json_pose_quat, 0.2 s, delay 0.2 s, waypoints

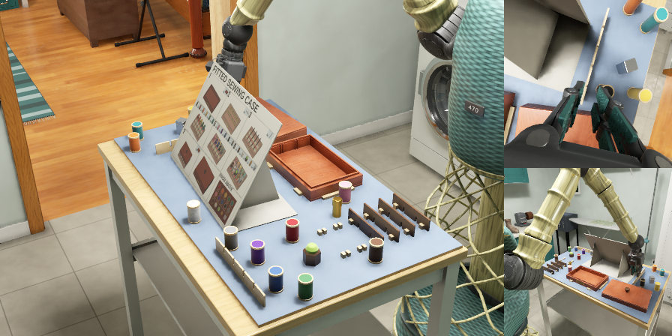R 609 -573 113, 26 -6 -96, -17 -99 1, 24. Base. Camera 1631 1028 1032, -49 -70 -51, -81 59 -3
{"arm": {"position": [0.609, -0.573, 0.113], "rotation": [0.017, 0.988, -0.082, 0.133], "gripper": 0.024}, "base": [0.000, 0.000, 0.000]}

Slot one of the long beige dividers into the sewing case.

{"arm": {"position": [0.624, -0.573, 0.098], "rotation": [0.018, 0.986, -0.084, 0.142]}}
